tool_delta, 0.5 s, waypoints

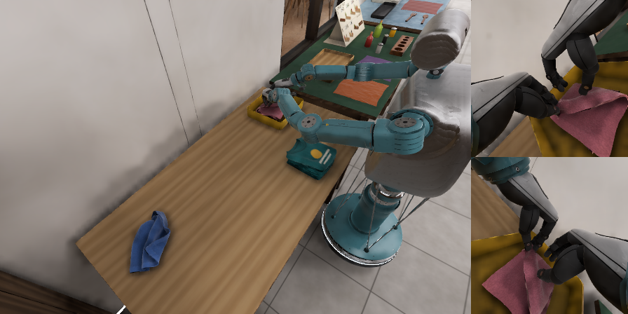R 172 819 1160, -30 95 -3, -90 -27 34, 30, tips 15 25 124, 21 69 126, 4 69 125. L 127 826 1125, -2 95 31, 50 28 -82, 0, tips 16 -38 126, 23 -52 126, 4 -50 126. Base. Camera 1719, -5 75 66, 100 7 0

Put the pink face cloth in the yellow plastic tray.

R523464505521500509501t500500500i500500500m500501500 L493477497515495502500t500483494i497511496m500505498
